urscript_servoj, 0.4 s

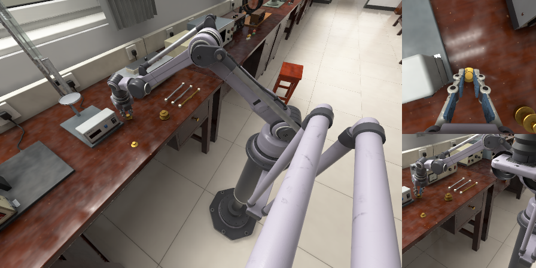R joints -13 55 124 -12 71 -146, 666 111 41, 37 -11 -92, -31 -95 -1, 18. Camera 41 415 582, 34 -55 -77, -85 -53 0
servoj([-0.2335, 0.9570, 2.1580, -0.2053, 1.2331, -2.5531])
rq_move(213)

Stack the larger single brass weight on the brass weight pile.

servoj([-0.2003, 0.7115, 2.1690, -0.1910, 1.2370, -2.5748])
rq_move(255)
